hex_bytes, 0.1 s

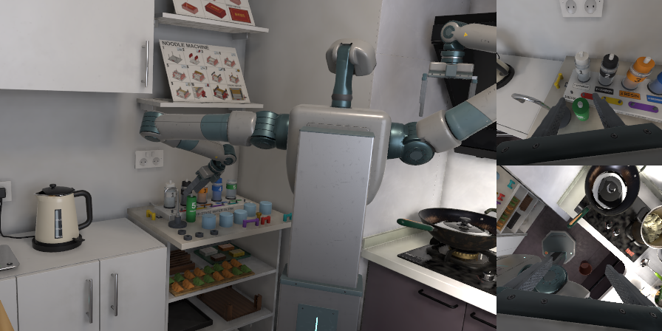R 648 82 1475, 0 100 0, 94 0 -35, 128. L -217 513 1919, -58 73 35, 52 0 86, 65. Base. Camera 651, 1 19 98, 100 -6 0

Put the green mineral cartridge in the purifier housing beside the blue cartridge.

8057FE8008008008000007E08098288008008007D0800800800
